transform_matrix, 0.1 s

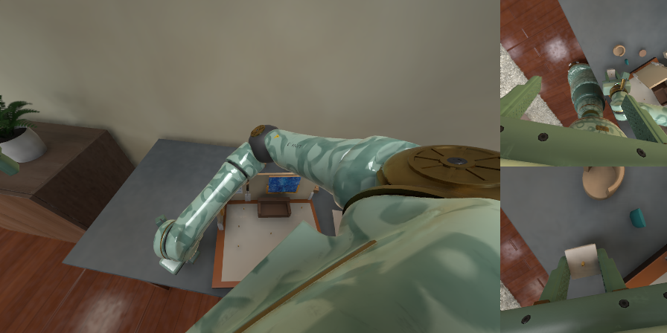R 350 -7 61, 24 8 -97, 35 -94 1, 37. L 435 152 471, 0 0 -100, 0 -100 0, 110. Base. Head -41 49. Camera 101 -51 649, 50 -43 -75, -65 -76 0
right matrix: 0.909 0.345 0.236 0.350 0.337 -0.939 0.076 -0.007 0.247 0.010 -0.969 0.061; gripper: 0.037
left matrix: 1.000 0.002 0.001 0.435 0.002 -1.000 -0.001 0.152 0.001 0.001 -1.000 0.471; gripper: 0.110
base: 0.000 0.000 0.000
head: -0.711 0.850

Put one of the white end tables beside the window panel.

right matrix: 0.948 0.202 0.244 0.338 0.199 -0.979 0.040 -0.034 0.247 0.010 -0.969 0.091; gripper: 0.027
left matrix: 1.000 0.002 0.002 0.434 0.002 -1.000 0.000 0.152 0.002 0.000 -1.000 0.471
